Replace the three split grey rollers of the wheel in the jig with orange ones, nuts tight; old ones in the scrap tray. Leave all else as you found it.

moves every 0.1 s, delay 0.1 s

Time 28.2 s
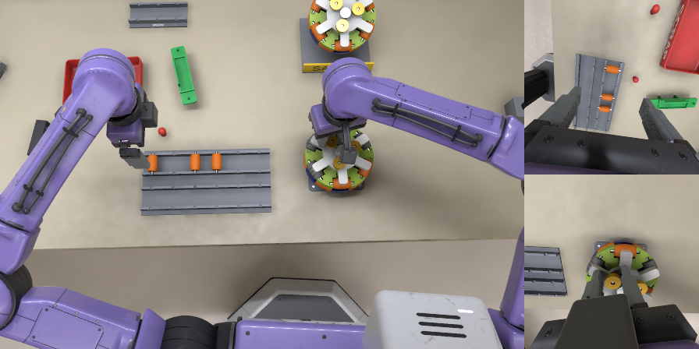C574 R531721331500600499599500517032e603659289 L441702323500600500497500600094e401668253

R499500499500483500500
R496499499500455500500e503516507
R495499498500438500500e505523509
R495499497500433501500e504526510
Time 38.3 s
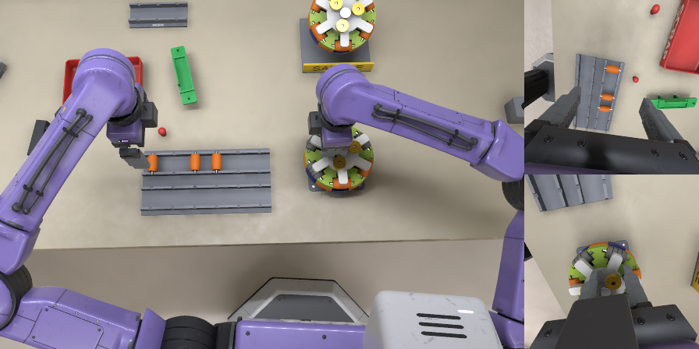C574 R529721328500600500500500600032e605673294 L441702323500600500497500600094e401668253

R502499505500567500500e496476494
R504499504500568500500e498475492
R505500504500568500500e498476491
R505499503500568500500e497476491
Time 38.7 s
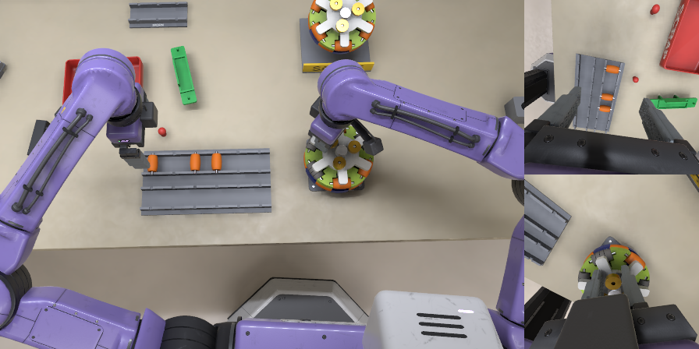C574 R530721330500600500570500571032e604665291 L441702323500600500497500600094e401668253

R505500502500564500500e497478491
R504499501500545500500
R502500500500519500488
R499500499500483500500
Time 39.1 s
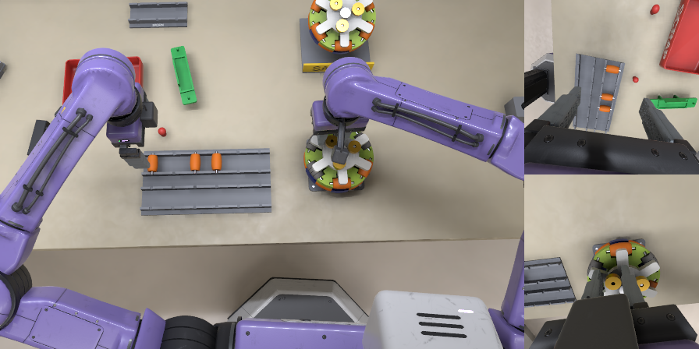C574 R531721331500600500600500503032e603657288 L441702323500600500497500600094e401668253

R496500499500455500500e503516507
R495500498500438500500e503524510
R495500497500433501500e504526510
R496500496500432501500e503526509
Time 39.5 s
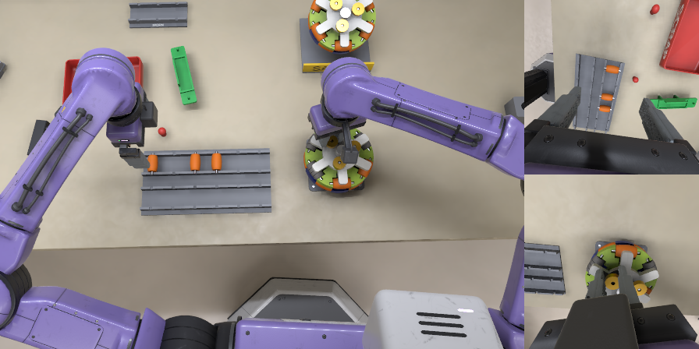C574 R530721331501600500587499549023e604663291 L441702323500600500497500600094e401668253

R497500495500432500500e502525508
R498500494499432500500e502526507
R499500494499436500500e502524506
R500500496500455500500
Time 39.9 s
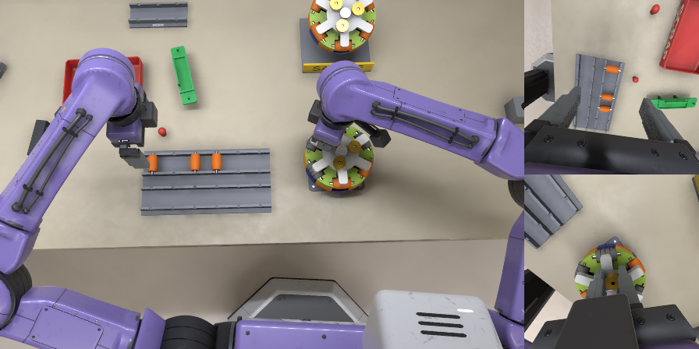C574 R529721329500600500532500595023e604670293 L441702323500600500497500600094e401668253

R500500498500481500515
R500500501500516500508
R501500503499544500500e498483496
R502499505500562500500e497479495
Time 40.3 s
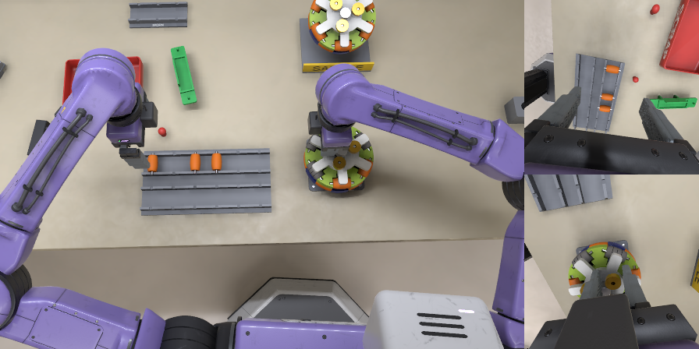C574 R529721328501600500500500600032e605673294 L441702323500600500497500600094e401668253

R503499505500568500500e498479494
R503499505500568500500e498476492
R504500504500568501500e498475491
R505500503500568500500e498475490
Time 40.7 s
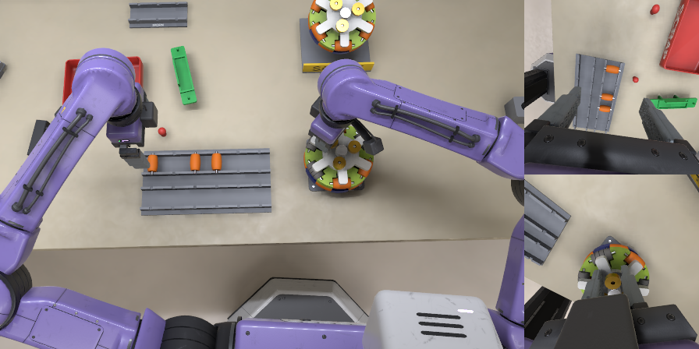C574 R530721330501600500570500571031e604665292 L441702323500600500497500600094e401668253

R505500502500564500500e498477490
R504499500500545500500e498484493
R502499500500519500489
R499500499500483500500
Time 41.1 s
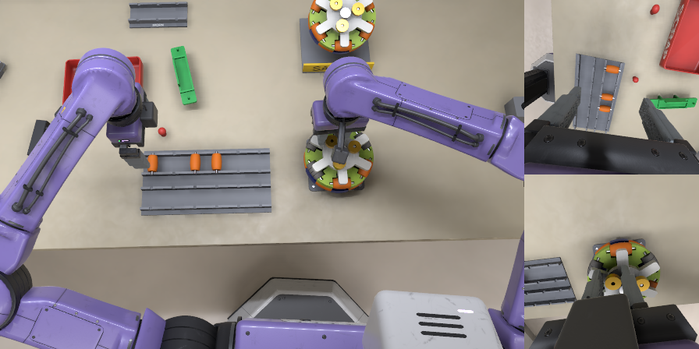C574 R531721331500600500600500503031e603657288 L441702323500600500497500600094e401668253

R496500499500455500500e503516507
R495500498500438500500e505523509
R495500497500433500500e504526510
R496500496500432500500e503526509
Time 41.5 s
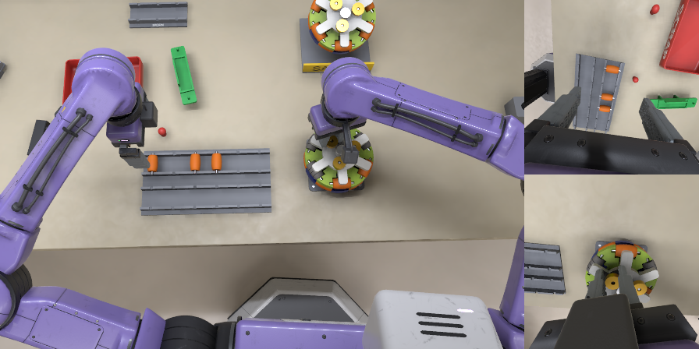C574 R530721331500600500592500540024e603661290 L441702323500600500497500600094e401668253

R497500495500432500500e502525508
R498500495499432501500e502525507
R499500495499436501500e502524506
R499500496500455500500e501517504
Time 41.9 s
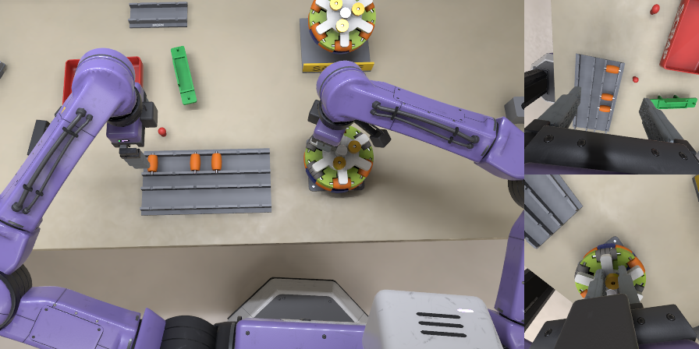C574 R529721329501600500531500595024e604670293 L441702323500600500497500600094e401668253

R500500498500481500514
R500500501500516500508
R500500503500544500500e499484496
R501499505500562500500
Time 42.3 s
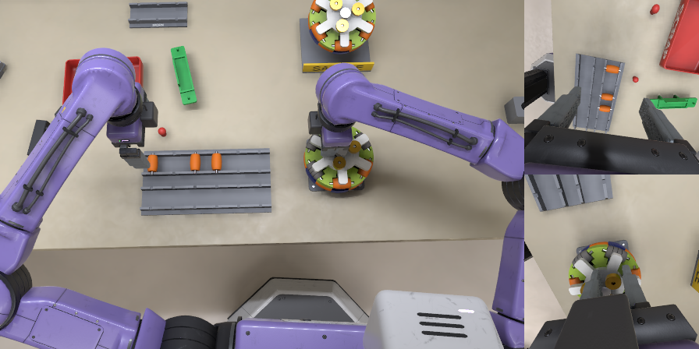C574 R529721328501600500499500600032e605673294 L441702323500600500497500600094e401668253

R502499505500568500500e498477493
R504499505500568500500e498476492
R505500503500568500500e499477492
R505500503500568500500e498476491
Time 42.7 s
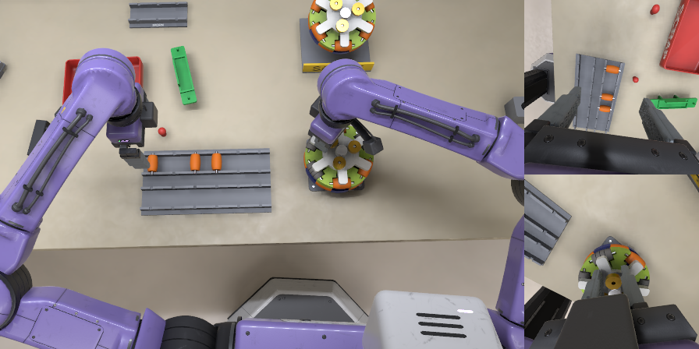C574 R529721330501600500570500571032e604665291 L441702323500600500497500600094e401668253

R505500502500564500500e498477490
R504500501500545500500e498484493
hold
hold
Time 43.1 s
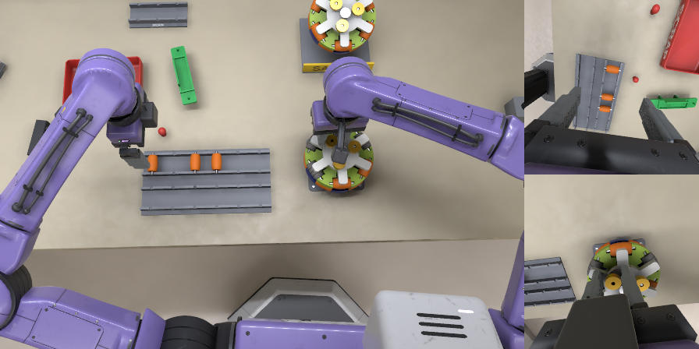C574 R531721331500600499600500500032e603657288 L441702323500600500497500600094e401668253

hold
hold
R498499499500477500489
R496499499500454500500e503517507
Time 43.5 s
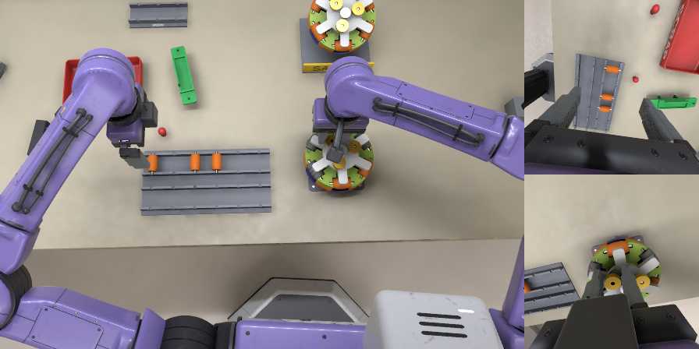C574 R531721331500600499600500499032e603657288 L441702323500600500497500600094e401668253

R495500498500437500500e503525510
R495500497500433501500e504527510
R496500496500432501500e502525509
R496500495500431501500e503526508
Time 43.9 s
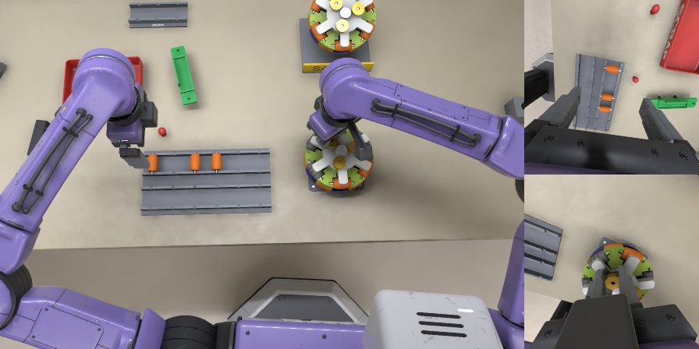C574 R530721330500600500575500566024e604663291 L441702323500600500497500600094e401668253

R498500495500432500500e502525507
R499500495500436500500e502524506
R499500496500455500500
R500500498500481500508
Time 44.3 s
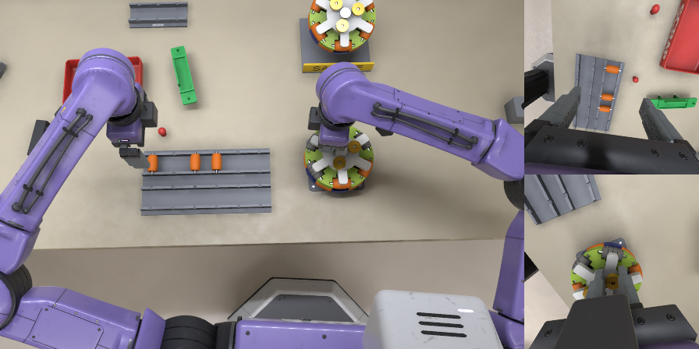C574 R529721329501600500504500600024e605672293 L441702323500600500497500600094e401668253

R500500501500517500500
R500500503500545500500e499484496
R501499505500562501500
R502500505500567501500e498478494
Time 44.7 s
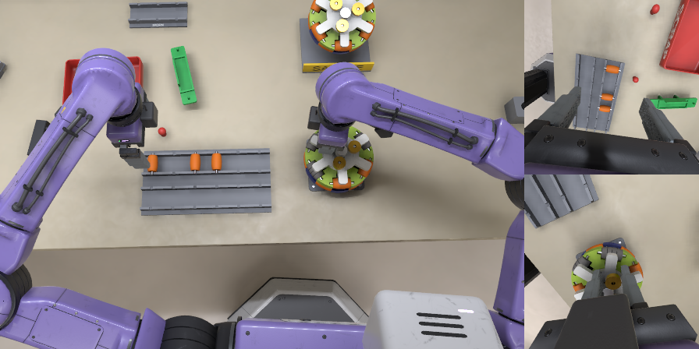C574 R529721329501600500526500597032e604671293 L441702323500600500497500600094e401668253

R504499505500568500500e498475492
R505500503500568500500e497477492
R505499503500568500500e497476491
R505500502500564500500e497478491
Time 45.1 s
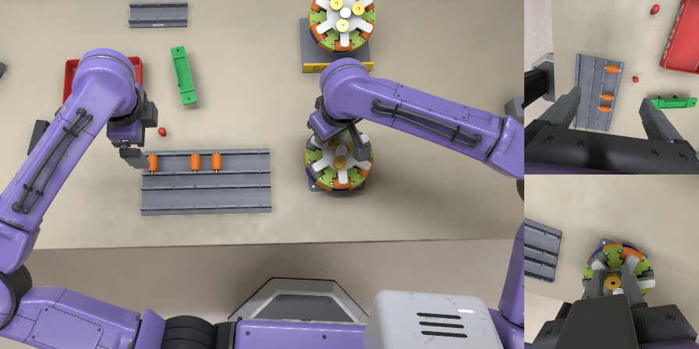C574 R530721331501600500593499536032e603661290 L441702323500600500497500600094e401668253

R504499501500545500500
R502500500500519500489
R499500499500483501500
R496500499500455501500e503517507
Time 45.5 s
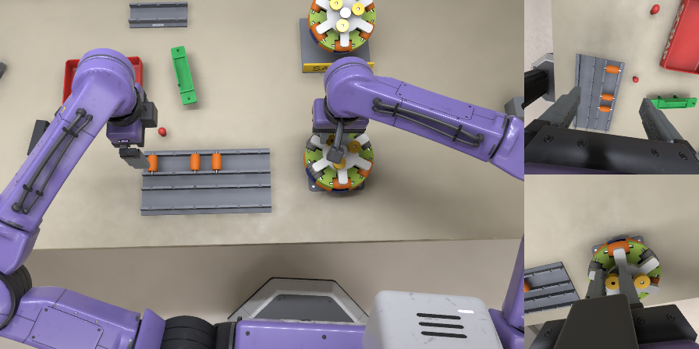C574 R531721331500600500600500505024e603657288 L441702323500600500497500600094e401668253

R495500498500438500500e505524509
R495500497500433500500e503526510
R496500496500432500500e503526509
R496500495500432500500e502525508
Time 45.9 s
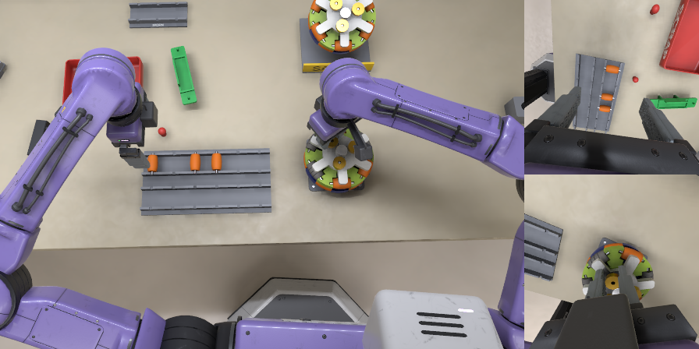C574 R530721330500600500575500566024e604663291 L441702323500600500497500600094e401668253

R498500495500432500500e502525507
R499500495499435500500e502525506
R499500496500455500500
R500500498500481500508
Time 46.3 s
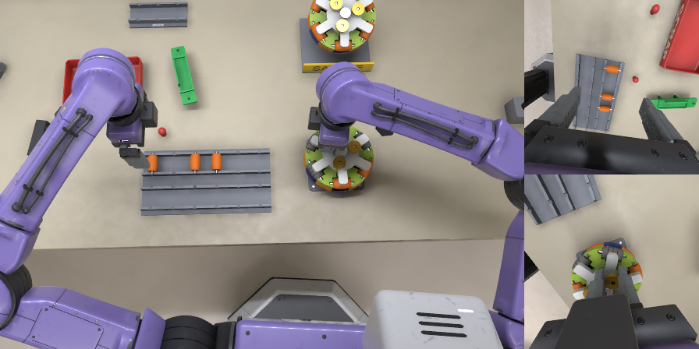C574 R529721329501600500503500600024e605672293 L441702323500600500497500600094e401668253

R500500501500517500500
R501500504500544500500e499484496
R501499505500562501500e498478495
R502500505500567501500e498477494
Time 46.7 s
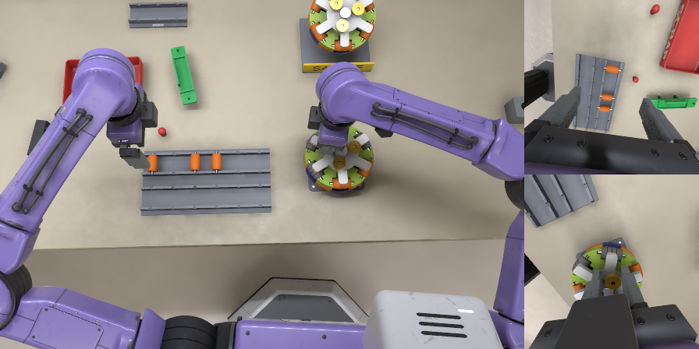C574 R529721329501600500535500594032e604669293 L441702323500600500497500600094e401668253

R503499504500568500500e498475492
R505500503500568500500e497475491
R505499503500568500500e497475490
R505499502500564500500e497477490
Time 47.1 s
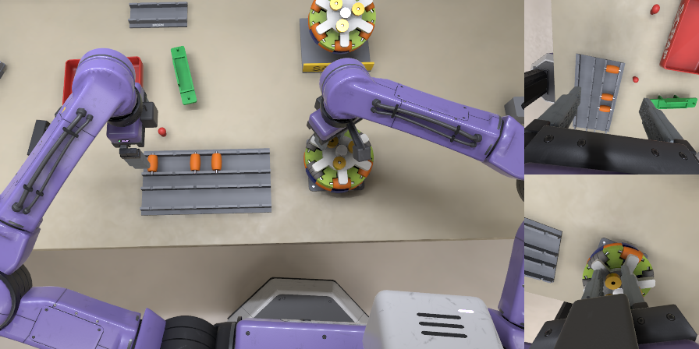C574 R530721330500600500589500546032e604663291 L441702323500600500497500600094e401668253

R504499501500545500500
R502500500500519500489
R499500500500483500500
R496500499500455500500e503517508
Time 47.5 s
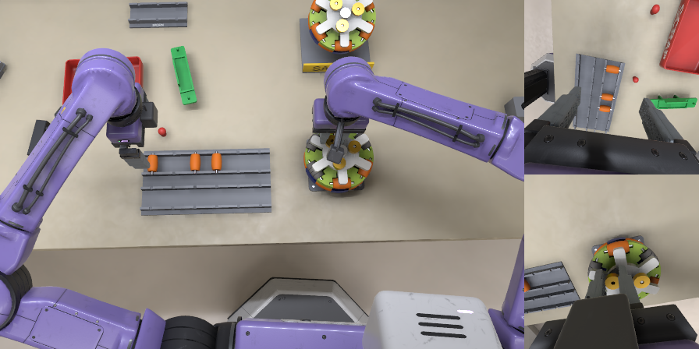C574 R531721331501600500600499500024e603656288 L441702323500600500497500600094e401668253

R495500498500438500500e504524510
R495500497500433501500e504528511
R496500496500432501500e503526509
R496500495499432501500e502525508
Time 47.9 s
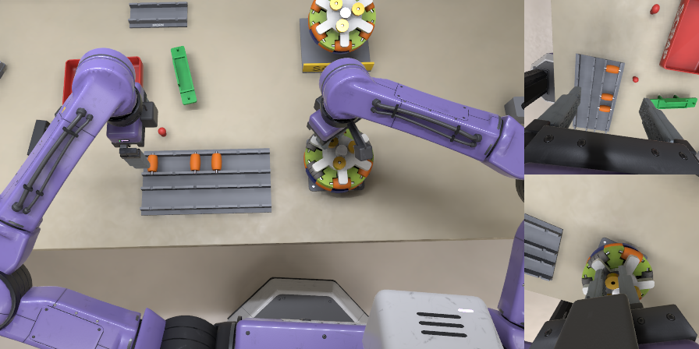C574 R530721330500600500575500567024e604663291 L441702323500600500497500600094e401668253

R498500495499432500500e502525507
R499500495500436500500e502524506
R499500496500455500500
R500500498500481500515
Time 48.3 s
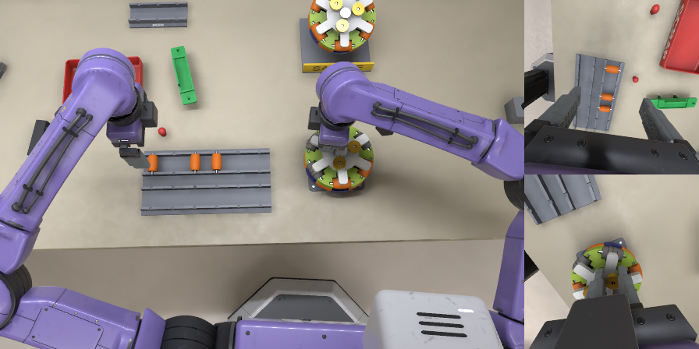C574 R529721329501600500503500600024e605672293 L441702323500600500497500600094e401668253

R500500501500517500508
R500500503500545500500e500485496
R501500505500562501500
R502500505500567501500e498478494
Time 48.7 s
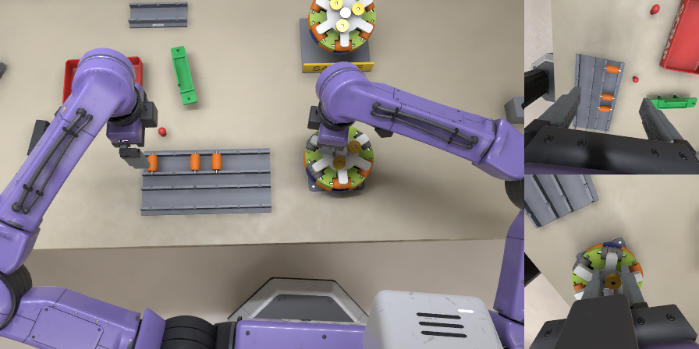C574 R529721329501600500526500597032e604671293 L441702323500600500497500600094e401668253

R504499505500568500500e498476492
R505499504500568500500e497476492
R505499503500568500500e497475491
R505500502500564500500e497476490
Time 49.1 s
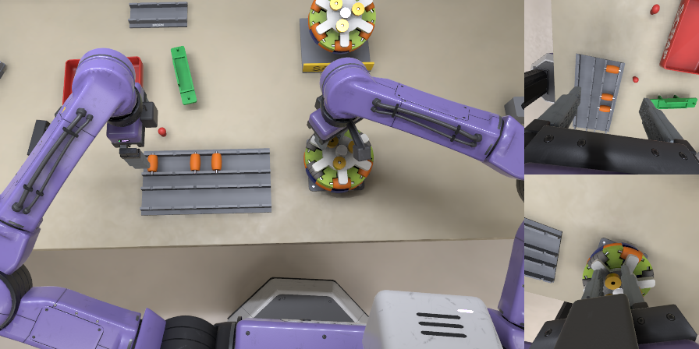C574 R530721331500600500589500546032e604663291 L441702323500600500497500600094e401668253

R504500500500545500500e498484493
hold
hold
hold
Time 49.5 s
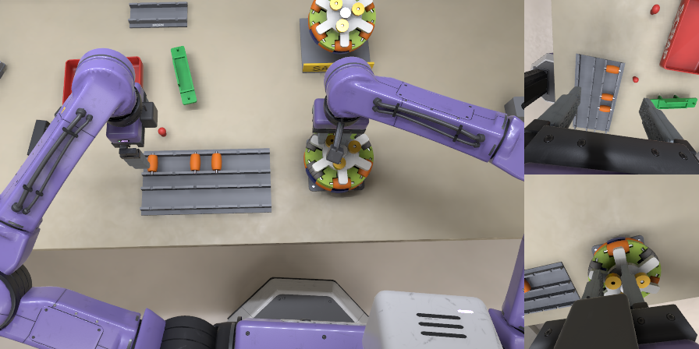C574 R531721331500600500600500497032e603657288 L441702323500600500497500600094e401668253

hold
R498500500500477500489
R496500499500454500500e502517507
R495500498500436500500e503524510
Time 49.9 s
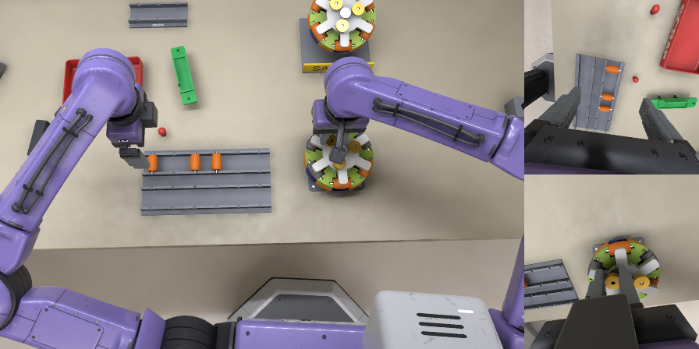C574 R531721331500600500599500511024e603657288 L441702323500600500497500600094e401668253

R495500497500432500500e504526510
R496500496500432500500e503526509
R496500495500432500500e503526508
R497500495499432500500e502527507
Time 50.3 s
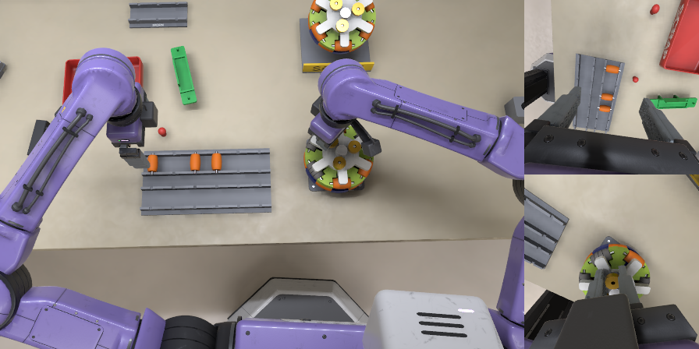C574 R529721330501600500551500586024e604668292 L441702323500600500497500600094e401668253

R498500495499436500500e501524506
R499500496500455501500
R500500498500481500508
R501500501500517500500
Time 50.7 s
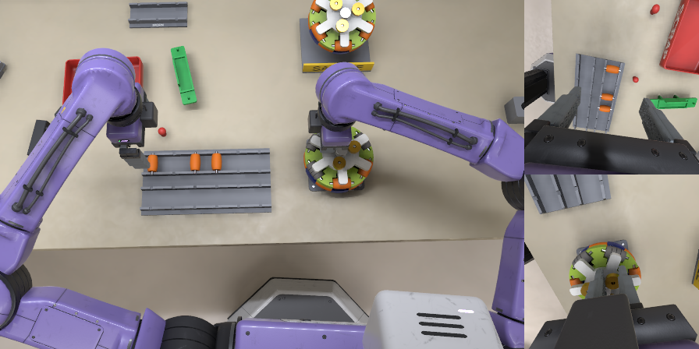C574 R529721328500600500495500600024e605674294 L441702323500600500497500600094e401668253

R501500504500545500500e499483496
R501500505500562500500e499478494
R502500505500567500500e498476493
R504499505500568500500e498475492
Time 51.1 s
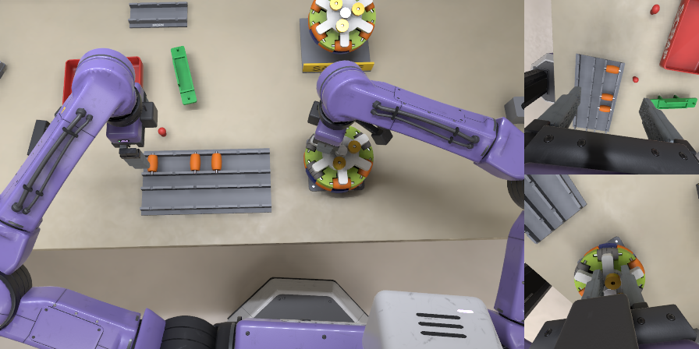C574 R529721329500600500545500589032e604669293 L441702323500600500497500600094e401668253

R505499504500568500500e498475491
R505499502500568500500e498476491
R505500501500564500500e497477491
R504500501500545500500e498484493
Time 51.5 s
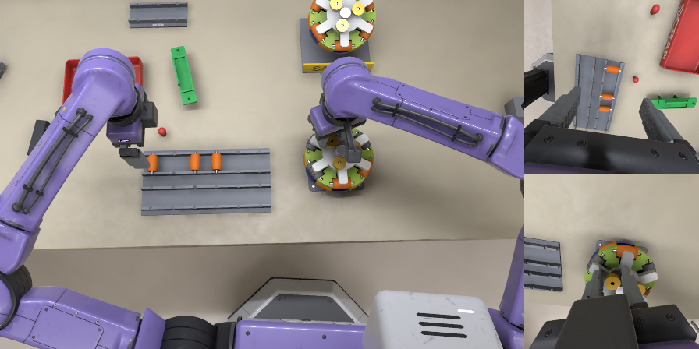C574 R531721331500600500596500527032e603661290 L441702323500600500497500600094e401668253

R502500501500519500489e499494497
R499499500500483500500
R496499499500455500500e503517507
R495500498500438500500e504523509
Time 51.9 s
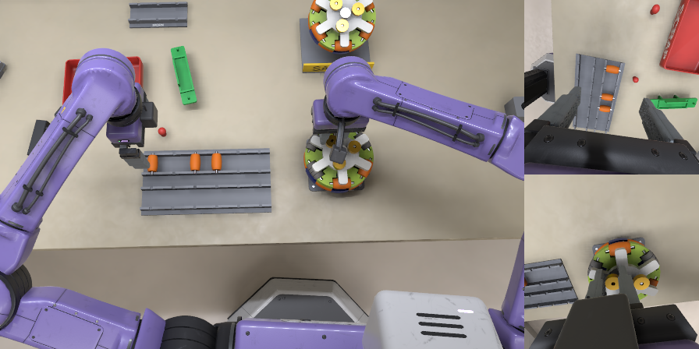C574 R531721331500600500598500521024e603659289 L441702323500600500497500600094e401668253

R495500497500433500500e504525509
R496500496500432500500e503524508
R497500495500432500500e502525508
R498500495500432500500e503526507
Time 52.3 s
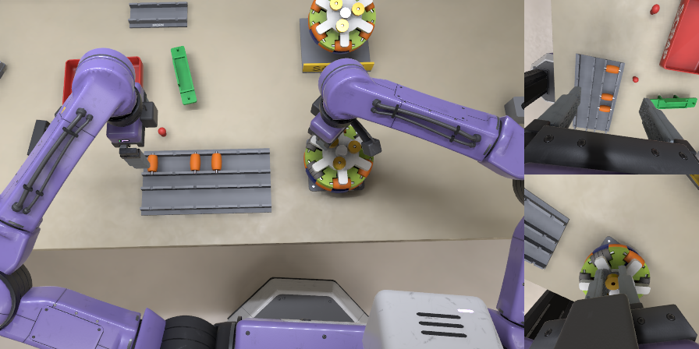C574 R529721330500600500550500586024e604668292 L441702323500600500497500600094e401668253

R499500495500436500500e502524506
R500500496500455500500e501517504
R500500498500481500515
R500500501500517500508
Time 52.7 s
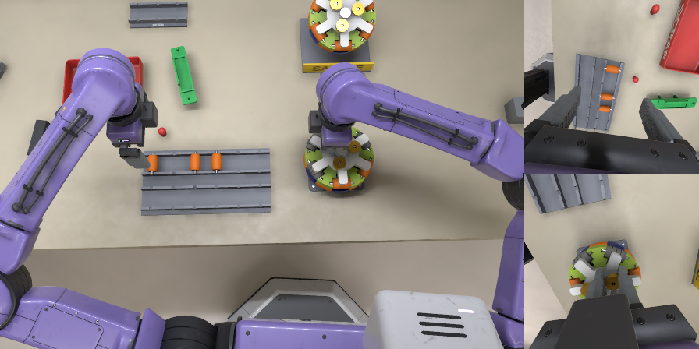C574 R529721328500600500494500600039e605674294 L441702323500600500497500600094e401668253

R501500504500545500500e499483496
R501499505500562500500e498477494
R502499505500567500500e497475493
R503499505500568500500e497475492
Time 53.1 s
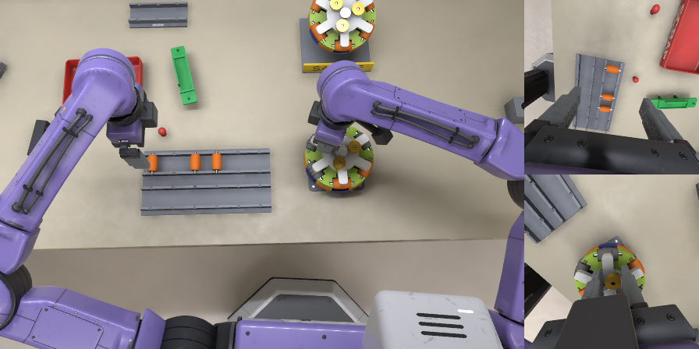C574 R529721330500600500554500584032e604667292 L441702323500600500497500600094e401668253

R505500504500568500500e498476492
R505500503500568500500e498477491
R505500502500564500500e498477490
R504499500500545500500e498484493
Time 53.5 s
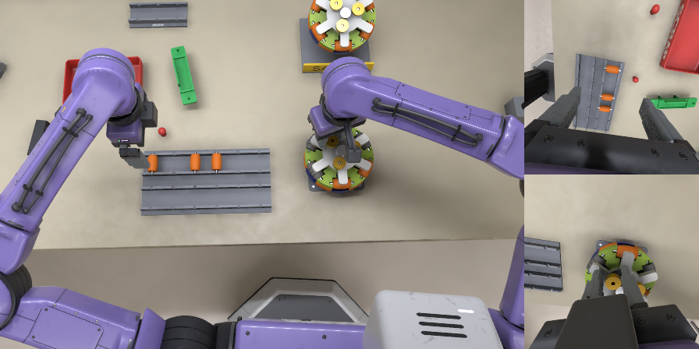C574 R531721331500600500596500527032e603661290 L441702323500600500497500600094e401668253

R502499500500519500484
R499500499500483500500
R497500499500455500500e503516507
R495500498500438500500
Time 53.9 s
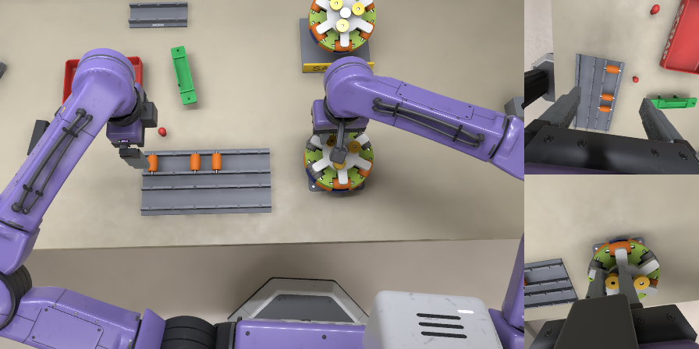C574 R531721331501600500599500512023e603657288 L441702323500600500497500600094e401668253

R495500498500433500500e503526510
R496500496500432500500e503527509
R497500496500432500500e503527508
R498500495500432500500e502526507
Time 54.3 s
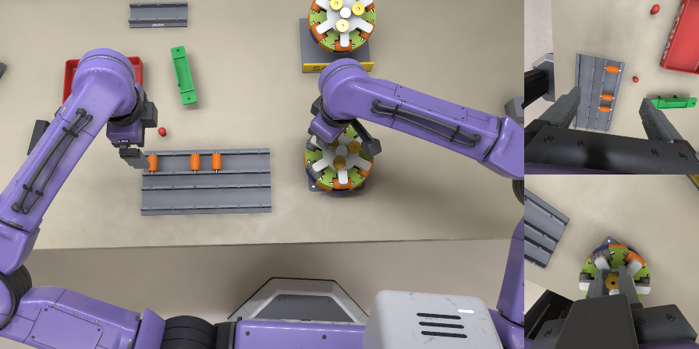C574 R529721330500600500559500581023e604666292 L441702323500600500497500600094e401668253

R499500495500436500500e503523505
R499500496500456500500
R500500498500478500500
R500499499
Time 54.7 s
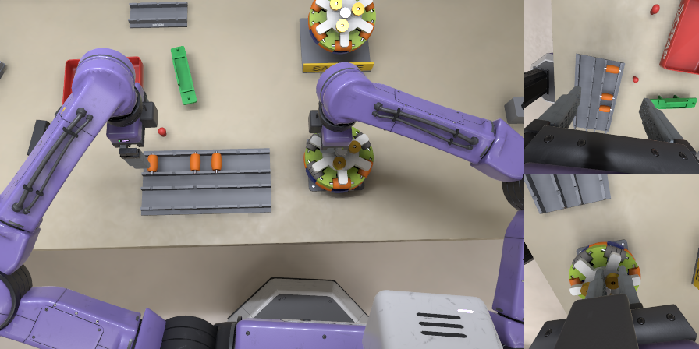C574 R529721328500600500495500600023e605674294 L441702323500600500497500600094e401668253

R500497500
R500496500
R500496500
hold
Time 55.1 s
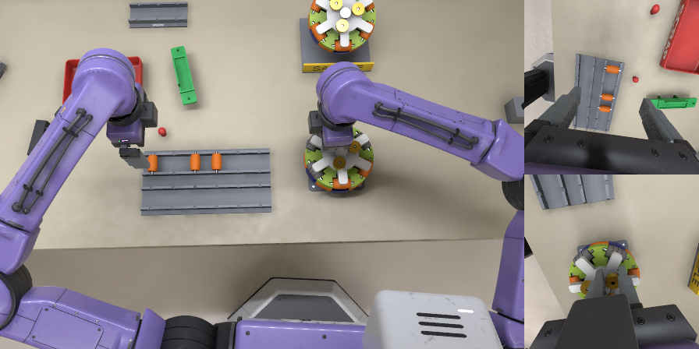C574 R529720328500600500492500600023e605674294 L441702323500600500497500600094e401668253

R500498500
hold
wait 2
R500497500
R501492499
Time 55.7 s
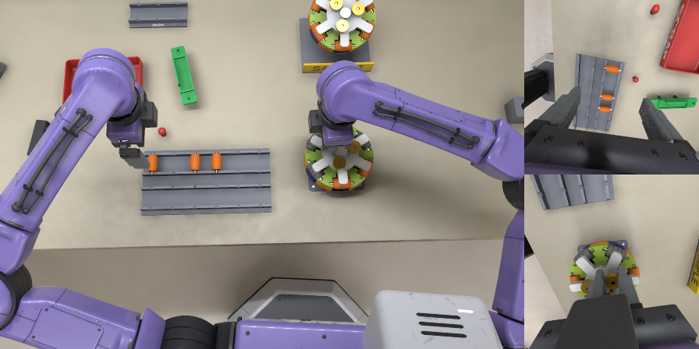C574 R529719328500600500492500600023e605673294 L441702323500600500497500600094e401668253

R502484499
R505479496500501500500
R518481487500505500500e519489492
R533489475500509500500e537492487
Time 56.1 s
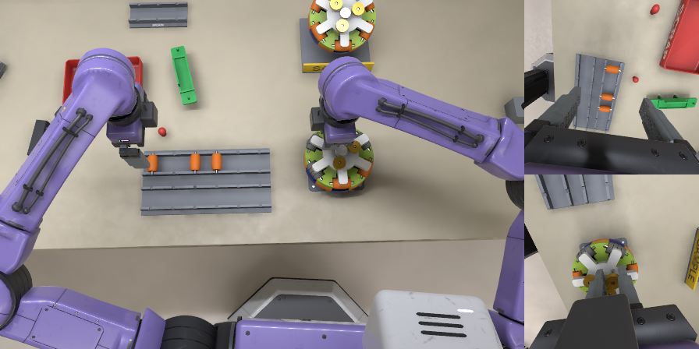C574 R529715328500600500493500600023e605670293 L441702323500600500497500600094e401668253

R547496466499513500500e551493480
R554499461499515500500e557493473
R557501459499516499500e558495467
R554505460499516499500e554499465
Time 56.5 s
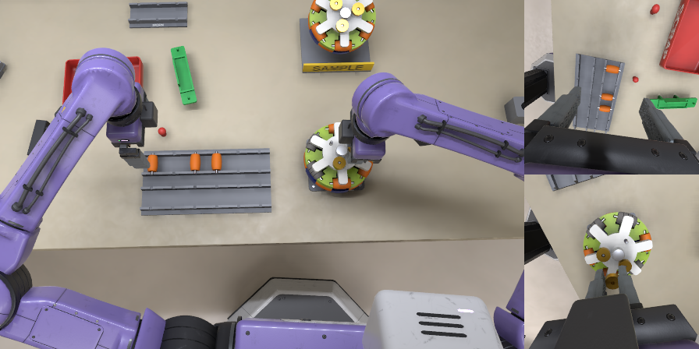C574 R543712318499600501506499600023e621667286 L441702323500600500497500600094e401668253

R543522468499512499500e543511472
R529542478498508499500e530522483
R515556489e518529494
R506558496e508530501
